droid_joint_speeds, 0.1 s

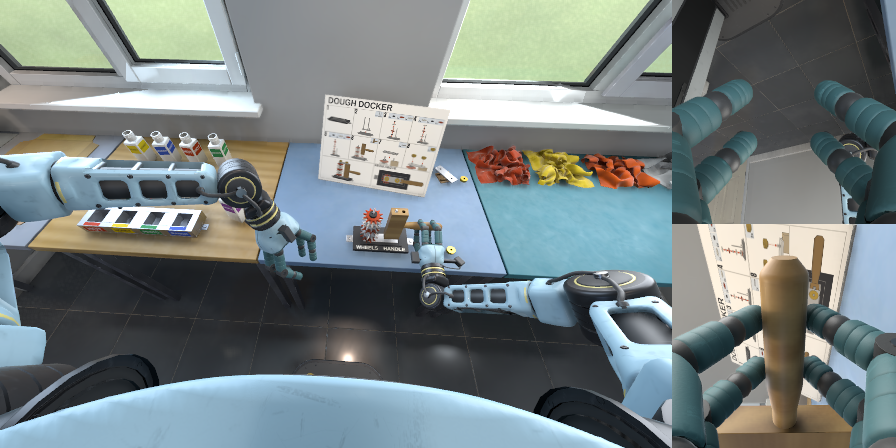R joints 52 40 -120 82 -53 -78 -36, 543 -243 100, 100 0 0, 0 0 -100, 19, tips 18 -17 131, 19 18 131, -19 18 131, -19 -17 130. L joints 97 53 -113 122 -74 58 29, 345 100 221, -21 -37 -91, 87 -50 1, 35, tips 18 25 132, 19 -26 131, -19 -26 131, -19 26 131. Torso joints 815. Base. Camera 125 4 704, 56 4 -83, 6 -100 0

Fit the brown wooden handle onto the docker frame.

[-0.05, -0.05, 0.01, -0.11, -0.02, 0.01, 0.06, 0.96, 0.000, 0.000, 0.000, 0.000, 0.000, 0.000, 0.000, 0.000, 0.000, 0.000, 0.000, 0.000, 0.00, 0.00, 0.00, 0.00, 0.00, 0.00, 0.00, 0.69, 0.000, 0.000, 0.000, 0.000, 0.000, 0.000, 0.000, 0.000, 0.000, 0.000, 0.000, 0.000, 0.000, 0.000, 0.000, 0.00]
